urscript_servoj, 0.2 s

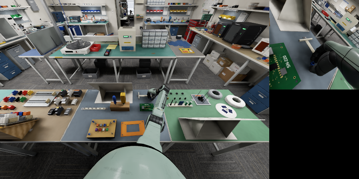R joints 24 42 52 31 -73 -58, 762 -182 22, 0 0 -100, 86 50 0, 21, tips 20 36 149, 31 76 150, 9 76 150, -14 49 80. Torso joints 628. Base. Head 0 45. Camera 111 0 811, 71 0 -71, 0 -100 0
servoj([0.4200, 0.7301, 0.9087, 0.5384, -1.2746, -1.0106])
rq_move(208)
set_thumb([0.020, 0.036, 0.149])
set_index([0.031, 0.076, 0.150])
set_middle([0.009, 0.076, 0.150])
set_ring([-0.014, 0.049, 0.080])
set_torso([0.628])
set_base([0.000, 0.000, 0.0000])
set_head([0.0014, 0.7854])

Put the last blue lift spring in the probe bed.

servoj([0.4183, 0.7206, 0.9261, 0.5342, -1.2706, -1.0113])
rq_move(232)
set_thumb([0.019, 0.042, 0.149])
set_index([0.031, 0.069, 0.150])
set_middle([0.009, 0.071, 0.150])
set_base([0.000, 0.000, 0.0001])
set_head([0.0010, 0.7871])
